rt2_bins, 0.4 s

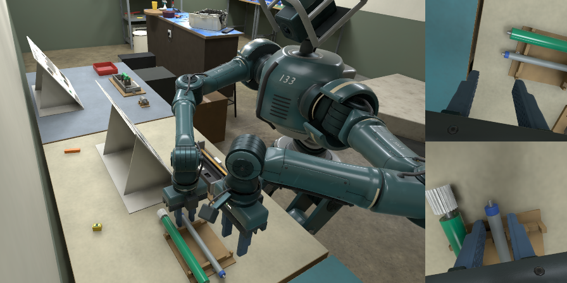R 440 146 28, 0 -1 -100, -98 -17 0, 29. L 400 358 168, 0 -1 -100, 18 -98 1, 44. Base. Camera 614 715 657, -33 -78 -53, -93 36 5

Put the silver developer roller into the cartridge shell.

0 128 128 128 128 128 128 255 128 128 128 128 128 128 153 128 128 128
